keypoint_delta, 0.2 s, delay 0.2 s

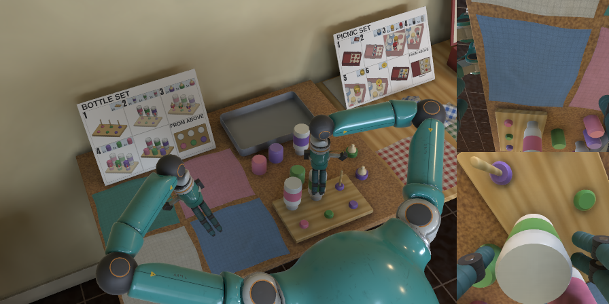R 210 1300 1081, 1 100 0, -7 0 -100, 76, tips 0 -47 145, 12 46 146, -12 46 146. L -137 1212 907, 28 95 13, -43 0 90, 126, tips 0 75 145, 12 -74 147, -12 -74 147. Base. Camera 1405, -4 73 68, 100 6 0

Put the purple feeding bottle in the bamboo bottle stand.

R500455501500500505500500496t500500500i500500500m500500500 L500500500 B500500500
